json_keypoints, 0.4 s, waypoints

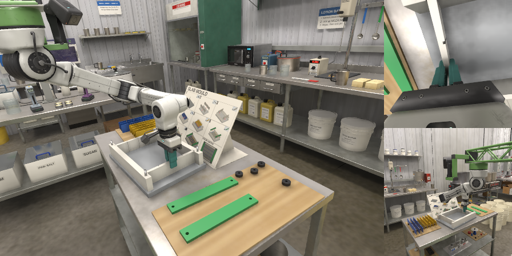R 681 -205 65, 0 0 -100, -12 99 0, 11. Base. Camera 385 -888 526, 46 79 -39, 85 -53 -7
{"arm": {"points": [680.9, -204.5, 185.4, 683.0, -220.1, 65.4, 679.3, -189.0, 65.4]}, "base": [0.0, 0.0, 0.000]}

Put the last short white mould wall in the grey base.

{"arm": {"points": [681.5, -204.1, 184.8, 684.0, -227.1, 64.9, 678.8, -182.4, 64.7]}, "base": [-0.1, 0.3, 0.000]}
